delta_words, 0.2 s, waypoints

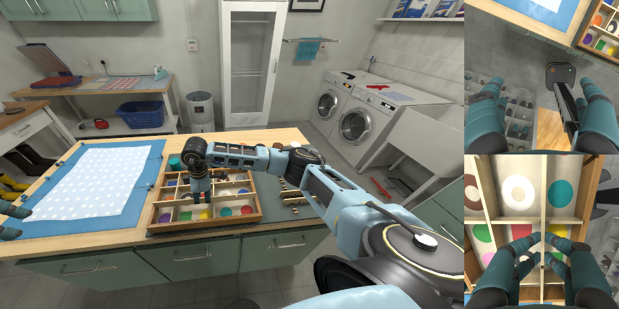R -105 503 326, 0 100 -3, 13 -3 -99, 0, tips 19 -5 130, 19 9 130, -19 8 131, -19 -6 130. L -402 243 83, 0 100 0, 89 0 45, 112, tips 19 66 131, 19 -66 131, -19 -66 131, -19 66 131. Base. Head -26 41. Camera 581, 0 66 75, 100 0 0

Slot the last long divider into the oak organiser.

R right 1 down 4 tipaway 0t500525484i500463472m500462470r500535472 L right 0 B500500500
